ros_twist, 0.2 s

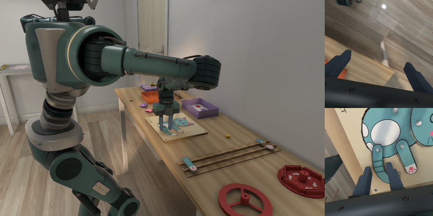R 346 -191 28, -1 0 -100, 93 -35 -1, 31. L 309 460 267, 0 0 -100, 0 100 0, 110. Base. Camera -223 -841 469, 60 71 -37, 77 -64 1

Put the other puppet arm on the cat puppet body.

right_twist: {linear: {x: -0.014, y: -0.027, z: 0.085}, angular: {x: 0.00, y: 0.00, z: -0.36}}
right_gripper: {position: 0.031}
left_twist: {linear: {x: 0.000, y: 0.000, z: 0.000}, angular: {x: 0.00, y: 0.00, z: 0.00}}
left_gripper: {position: 0.110}
cmd_vel: {linear: {x: 0.000, y: 0.000}, angular: {z: 0.00}}
